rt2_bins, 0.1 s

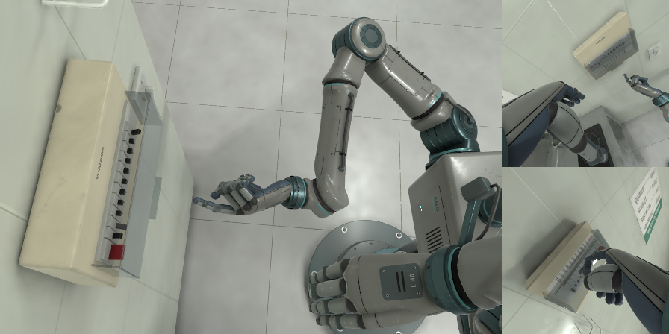R 587 -79 1333, 74 -60 30, 58 80 18, 0, tips 33 78 94, 29 110 116, 5 29 74, -8 26 69, -19 29 64. L 404 155 1572, 0 0 -100, -100 0 0, 93, tips 15 10 122, 21 -103 119, 4 -105 123, -13 -106 119, -28 -102 98. Camera 546 214 2183, -2 -34 -94, -100 5 1

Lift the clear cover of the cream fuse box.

0 130 128 128 127 126 128 255 128 128 128 128 128 128 128 128 128 128 128 128 128 128 128 128 128 128 128 128 128 0 128 128 128 128 128 128 128 128 128 128 128 128 128 128 128
